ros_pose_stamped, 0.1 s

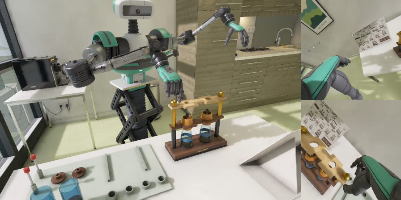R 473 -112 1041, 0 0 -100, 100 -9 0, 37, tips 15 12 124, 15 84 125, 6 43 74, -10 40 66, -21 39 60. L 410 489 1205, 0 0 -100, -100 1 0, 96, tips 15 12 123, 21 -106 124, 4 -106 125, -13 -107 122, -28 -104 102. Base. Camera 952 -597 1309, -74 55 -38, 62 79 -5
right_pose: {position: {x: 0.4732, y: -0.1121, z: 1.0409}, orientation: {x: -0.739, y: -0.674, z: 0.001, w: 0.001}}
right_gripper: {position: 0.0370}
right_thumb: {thumb_x: 0.0149, thumb_y: 0.0119, thumb_z: 0.1245}
right_index: {index_x: 0.0150, index_y: 0.0843, index_z: 0.1254}
right_middle: {middle_x: 0.0061, middle_y: 0.0435, middle_z: 0.0744}
right_ring: {ring_x: -0.0097, ring_y: 0.0399, ring_z: 0.0658}
right_little: {little_x: -0.0214, little_y: 0.0393, little_z: 0.0599}
left_pose: {position: {x: 0.4103, y: 0.4893, z: 1.2052}, orientation: {x: 0.704, y: -0.710, z: -0.002, w: 0.002}}
left_gripper: {position: 0.0960}
left_thumb: {thumb_x: 0.0151, thumb_y: 0.0120, thumb_z: 0.1231}
left_index: {index_x: 0.0211, index_y: -0.1057, index_z: 0.1242}
left_middle: {middle_x: 0.0040, middle_y: -0.1062, middle_z: 0.1253}
left_ring: {ring_x: -0.0125, ring_y: -0.1069, ring_z: 0.1216}
left_little: {little_x: -0.0281, little_y: -0.1044, little_z: 0.1022}
base: {forward: 0.0000, left: 0.0000, turn_left: 0.000}

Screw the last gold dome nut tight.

right_pose: {position: {x: 0.4734, y: -0.1121, z: 1.0393}, orientation: {x: -0.739, y: -0.674, z: 0.001, w: 0.001}}
right_gripper: {position: 0.0281}
right_thumb: {thumb_x: 0.0145, thumb_y: 0.0164, thumb_z: 0.1244}
right_index: {index_x: 0.0150, index_y: 0.0755, index_z: 0.1253}
right_middle: {middle_x: 0.0062, middle_y: 0.0435, middle_z: 0.0743}
right_ring: {ring_x: -0.0098, ring_y: 0.0400, ring_z: 0.0656}
right_little: {little_x: -0.0212, little_y: 0.0391, little_z: 0.0594}
